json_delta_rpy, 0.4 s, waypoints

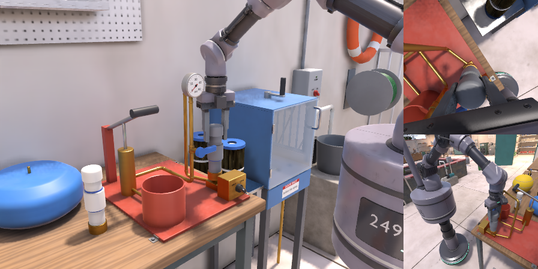R 70 -560 177, 0 0 -100, -93 36 0, 49. Camera 774 140 499, -65 -70 -30, -73 68 0

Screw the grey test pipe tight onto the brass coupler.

{"arm": {"position": {"x": 0.1, "y": -0.1, "z": 0.0}, "rotation": {"roll": 0.0, "pitch": 0.0, "yaw": -23.2}, "grip": 0.36}}
